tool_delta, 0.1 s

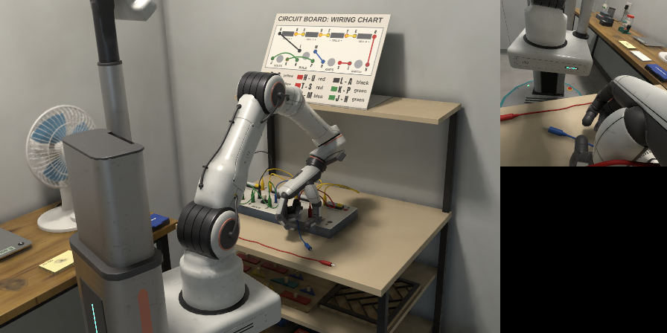R 119 734 1460, 9 93 -34, -97 0 -26, 8, tips 24 46 155, 25 88 157, 9 61 105, -14 57 94, -30 56 85. Camera 1519, -2 34 94, 100 5 0

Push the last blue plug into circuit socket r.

R501500501500500500499t500500500i499500500m500500501r500500500l500500500
